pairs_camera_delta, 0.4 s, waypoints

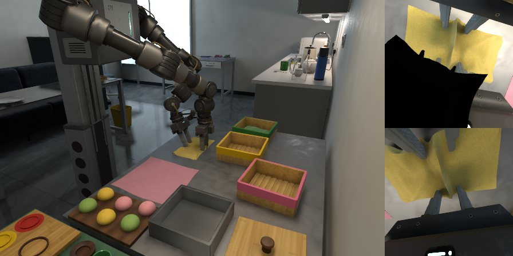R 59 89 1200, 1 93 37, 41 -35 84, 38. L -25 73 1234, 37 91 19, -41 35 -84, 38. Base. Camera 548, -1 -93 -38

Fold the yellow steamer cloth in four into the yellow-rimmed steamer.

R: position x=+0 y=+3 z=+0 grip=+3 | L: position x=+0 y=+2 z=+1 rotation rx=+0.1 ry=+0.0 rz=+0.1 grip=+3 | base forward=+0 left=+0 turn_left=+0.0
